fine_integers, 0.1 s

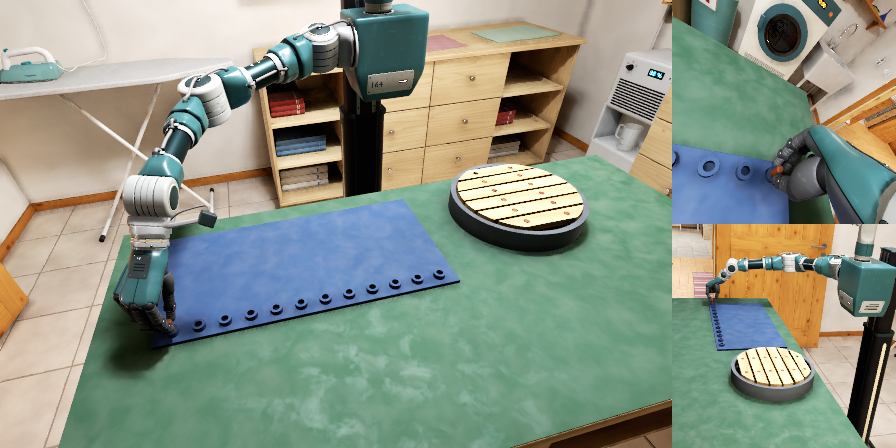R 622 -587 44, 0 0 -100, 93 -38 -1, 5, tips 15 35 125, 24 57 126, 7 53 126, -10 40 66, -21 39 59. Base. Camera 1127 -379 586, -78 17 -61, 24 97 -4
62195,-58702,4365,-26023,-17493,15,502,1514,3516,12505,2397,5725,12573,659,5309,12602,-1011,3994,6584,-2118,3920,5913,0,0,0

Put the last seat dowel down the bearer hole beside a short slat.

62143,-58347,7119,-26025,-17494,11,0,1520,4052,12287,2327,5672,12500,654,5300,12485,-1011,3994,6285,-2120,3920,5657,-3,1,0
